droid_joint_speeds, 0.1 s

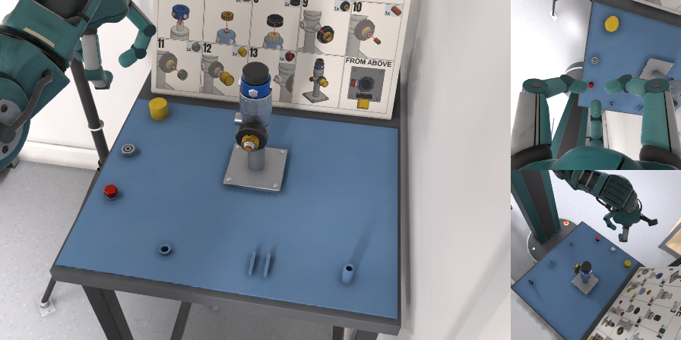R joints 12 30 84 42 -106 108, 544 -23 161, 0 0 -100, -25 -97 0, 30, tips 0 -23 137, 20 12 136, -20 12 137. Torso joints 804. Base. Camera 14 -358 613, 65 16 -74, 23 -97 -1

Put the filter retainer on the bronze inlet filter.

[0.00, -0.01, -0.05, -0.01, 0.04, -0.04, 0.79, 0.000, 0.000, 0.000, 0.000, 0.000, 0.000, 0.000, 0.000, 0.000, 0.000, 0.000, 0.000, 0.00]
